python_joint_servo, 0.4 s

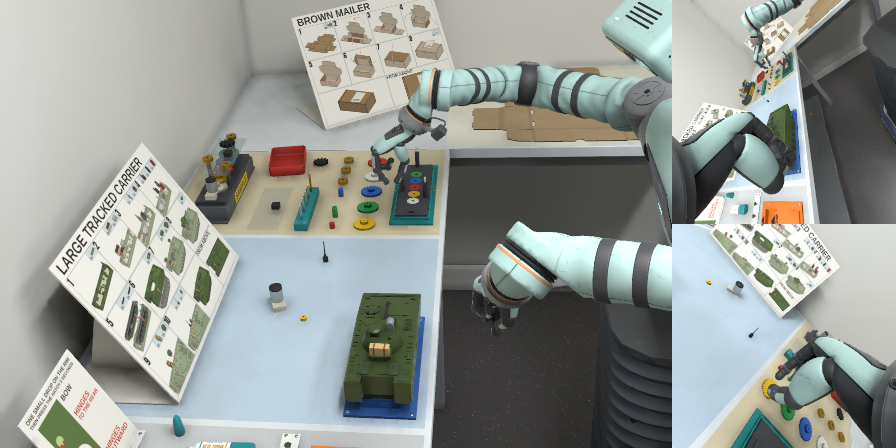R joints 78 63 -43 105 91 -99 79, 602 -201 135, -1 0 -100, 99 10 -1, 3, tips 13 27 103, 14 48 103, 5 36 62. L joints 66 123 -47 120 162 -66 -32, 407 336 196, 1 0 -100, -49 87 0, 0, tips 17 -37 68, 15 -38 104, 5 -37 63. Torso joints 146. Base. Camera 422 1237 919, 17 -84 -52, -98 -15 -9
right.servo_j([1.356, 1.105, -0.750, 1.840, 1.587, -1.731, 1.386])
right.gripper.move(0.003)
right.move_thumb(0.013, 0.027, 0.103)
right.move_index(0.014, 0.048, 0.103)
right.move_middle(0.005, 0.036, 0.062)
left.servo_j([1.147, 2.154, -0.819, 2.096, 2.833, -1.154, -0.550])
left.gripper.move(0.000)
left.move_thumb(0.017, -0.037, 0.068)
left.move_index(0.015, -0.038, 0.104)
left.move_middle(0.005, -0.037, 0.063)
torso.move(0.146)
base.move(0.000, 0.000, 0.000)

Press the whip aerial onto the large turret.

right.servo_j([1.538, 0.764, -0.916, 1.423, 1.397, -1.845, 1.700])
right.gripper.move(0.009)
right.move_thumb(0.013, 0.024, 0.105)
right.move_index(0.013, 0.055, 0.106)
right.move_middle(0.005, 0.037, 0.062)
left.servo_j([1.236, 2.229, -0.916, 2.122, 2.866, -1.168, -0.556])
left.move_thumb(0.017, -0.038, 0.068)
left.move_index(0.014, -0.040, 0.105)
